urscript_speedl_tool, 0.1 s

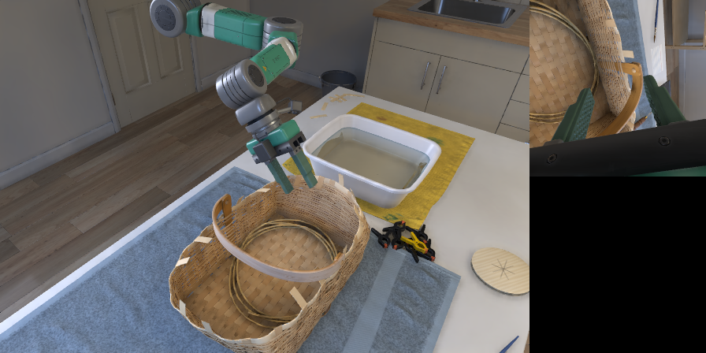R 69 493 599, 50 78 -37, 63 -63 -46, 58. Base. Camera 778, 0 62 78, 100 0 0

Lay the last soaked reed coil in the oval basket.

speedl(in_tool([0.000, 0.009, -0.009, 0.00, 0.00, 0.00]), a=5)
rq_move(120)
set_base([0.000, 0.000, 0.00])
